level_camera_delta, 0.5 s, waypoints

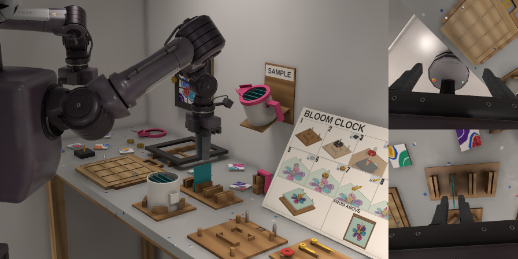R 24 534 1568, 0 100 0, 61 0 -79, 17. L -350 419 1683, 0 100 0, 98 0 -22, 110. Base. Camera 652, 0 28 96, 100 0 0

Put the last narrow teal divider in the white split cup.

R500530499499501500500 L500500500 B500500500
